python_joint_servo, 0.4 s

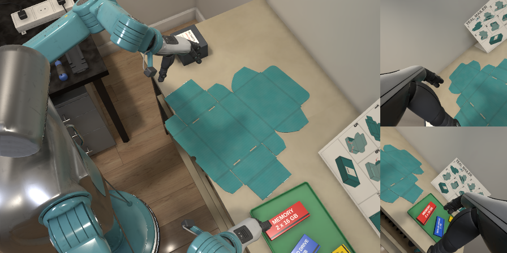R joints 4 62 37 129 69 -97 20, 392 -429 256, 0 0 -100, 100 0 0, 96, tips 15 -12 123, 21 106 124, 4 106 125. L joints 104 12 -62 101 61 -113 75, 491 18 379, 0 0 -100, -100 0 0, 96, tips 15 12 123, 21 -106 124, 4 -106 125. Torso joints 281. Base. Camera 235 -543 1209, 20 42 -89, 85 -52 -6
right.servo_j([0.065, 1.077, 0.649, 2.258, 1.203, -1.691, 0.349])
right.gripper.move(0.096)
right.move_thumb(0.015, -0.012, 0.123)
right.move_index(0.021, 0.106, 0.124)
right.move_middle(0.004, 0.106, 0.125)
left.servo_j([1.813, 0.209, -1.080, 1.759, 1.064, -1.978, 1.305])
left.gripper.move(0.096)
left.move_thumb(0.015, 0.012, 0.123)
left.move_index(0.021, -0.106, 0.124)
left.move_middle(0.004, -0.106, 0.125)
torso.move(0.281)
base.move(0.000, 0.000, 0.000)

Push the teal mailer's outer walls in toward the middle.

right.servo_j([0.064, 1.077, 0.651, 2.259, 1.204, -1.693, 0.348])
left.servo_j([1.814, 0.209, -1.079, 1.762, 1.064, -1.979, 1.308])
base.move(0.019, 0.005, -0.096)
